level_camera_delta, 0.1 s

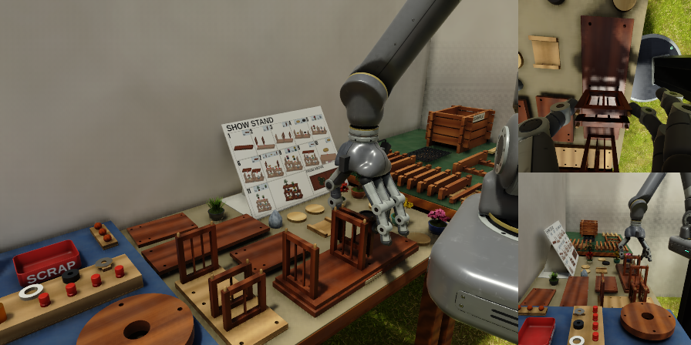R 209 391 754, 0 100 0, 62 0 -78, 85, tips 0 -57 176, 30 95 176, 0 51 178, -30 95 176. Base. Camera 524, -1 35 94, 100 3 0

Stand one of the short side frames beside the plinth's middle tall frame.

R504511504500500500485t500527497m500459490r500501500
